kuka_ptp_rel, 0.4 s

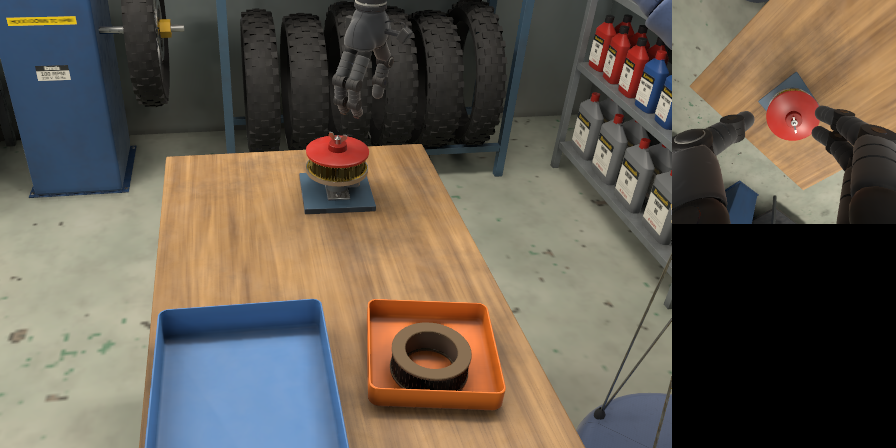R joints 140 48 -135 102 -79 29 92, 732 -436 230, 1 0 -100, 74 67 1, 79, tips 0 -51 177, 15 50 178, -15 50 178. Torso joints 538. Camera 1123 793 805, -22 -80 -56, -97 25 3

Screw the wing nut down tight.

PTP_REL {A1 2.69, A2 0.71, A3 -0.43, A4 3.14, A5 -0.52, A6 0.88, A7 1.77}
GRIP(80.2)
SET_thumb({thumb_x 0.0, thumb_y -1.4, thumb_z 0.7})
SET_torso({t1 -1.0})
